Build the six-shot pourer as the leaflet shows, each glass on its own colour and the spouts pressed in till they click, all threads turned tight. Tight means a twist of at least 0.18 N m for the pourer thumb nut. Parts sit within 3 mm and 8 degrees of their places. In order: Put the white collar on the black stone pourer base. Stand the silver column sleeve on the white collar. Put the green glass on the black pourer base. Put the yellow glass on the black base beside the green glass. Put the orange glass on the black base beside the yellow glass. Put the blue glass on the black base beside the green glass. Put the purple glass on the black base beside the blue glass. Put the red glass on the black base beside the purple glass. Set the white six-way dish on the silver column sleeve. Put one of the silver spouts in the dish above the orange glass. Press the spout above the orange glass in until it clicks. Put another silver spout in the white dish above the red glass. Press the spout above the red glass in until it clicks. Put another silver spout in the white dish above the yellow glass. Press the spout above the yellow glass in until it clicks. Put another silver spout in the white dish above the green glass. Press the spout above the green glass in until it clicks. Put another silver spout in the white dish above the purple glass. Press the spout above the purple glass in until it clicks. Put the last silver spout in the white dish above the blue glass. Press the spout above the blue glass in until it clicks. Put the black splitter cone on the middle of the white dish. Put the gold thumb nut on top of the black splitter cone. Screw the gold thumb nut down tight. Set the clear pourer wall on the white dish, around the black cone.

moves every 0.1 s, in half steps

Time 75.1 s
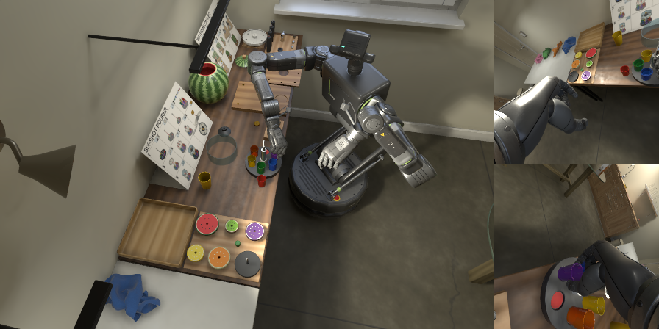C556 R520809472479597489553502415020t515520625i515567625m506545563r490543556l478541551e501761573 L564746415500600500589500545033t515487625i515420626m506457574r490459566l478461559e642748406

R500496503t500501500i500499500
Rt500499500i500501500
R500494503t500498500i500501500
R500486503t500498500i500502500
R502468501t500497500i500502500
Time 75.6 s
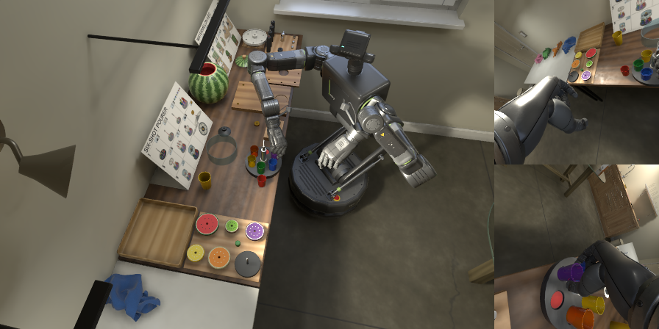C556 R520809472479597489553502415024t514518625i514570626m506545563r490543556l478541551e501760573 L564746415500600500589500545033t515487625i515420626m506457574r490459566l478461559e642748406

R508450496500508500500t500493500i500510500m500499504r500500503l500499502
R517434488500520497500t501489499i501514499m500498507r500499504l501498505e508452483
R531420476502536494500t501492499i501512499m500499509r500498507l500499504e514432471
R541404466502548491500t500496500e525418454
R539402452502556491500m500501504r500501503l500500502e537412438
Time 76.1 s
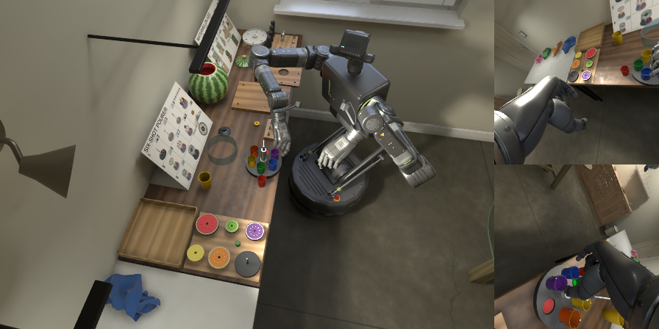C556 R524794469481598493537501407040t515508624i515584625m506543571r490541562l478540556e504747567 L564746415500600500589500545033t515487625i515420626m506457574r490459566l478461559e642748406

R527408440500562490500t500501500r500500502
R503436427501564488500m500500502r500500502
R472466414498564489500m500500501r500499502l500500502
R449504414497562490500
R433536429494562491500
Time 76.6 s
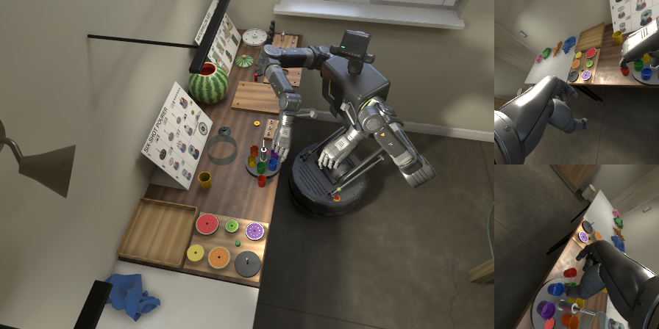C556 R524779448490599503479501402040t515509624i515585625m506543574r490540565l478540558e515735548 L564746415500600500589500545033t515487625i515420626m506457574r490459566l478461559e642748406

R426564452494562491500r500500501l501500501e514552445
R420586473493560492500e500574460
R426592485493556492500l501499501e498574469
R436586489494550495500e503566472
R455570493495536496500e504560475
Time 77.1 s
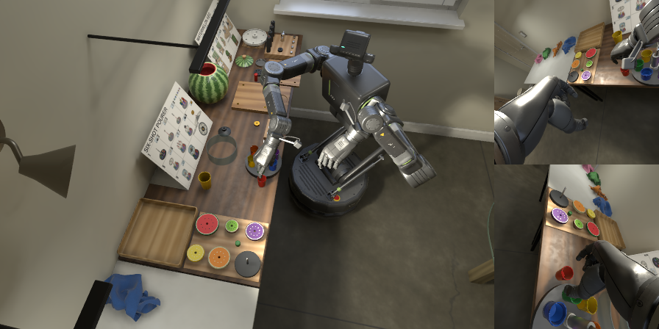C556 R506798440499600501434500425040t515509624i515585625m506543574r490540566l479539560e517750538 L564746415500600500589500545033t515487625i515420626m506457574r490459566l478461559e642748406

R477554498498520499500e502552487
R490536503e500532493
hold
hold
hold
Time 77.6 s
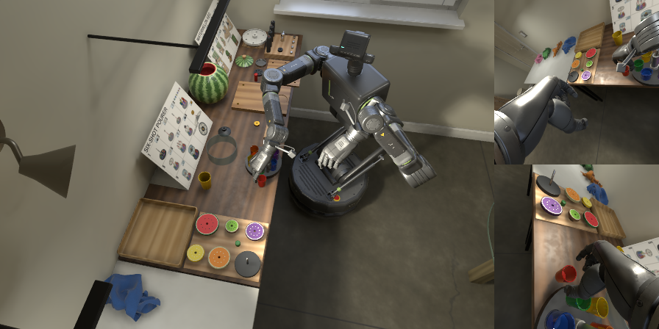C556 R503806439500600501428500431040t515509624i515585625m506543574r490540566l479539560e517757536 L564746415500600500589500545033t515487625i515420626m506457574r490459566l478461559e642748406

hold
R500508503498500499500t500503500i500496500
R502518501t500505500i500494500
R502526501t500505500i500494500
R500528500t500504500i500495500
R500526503t500504500i500496500
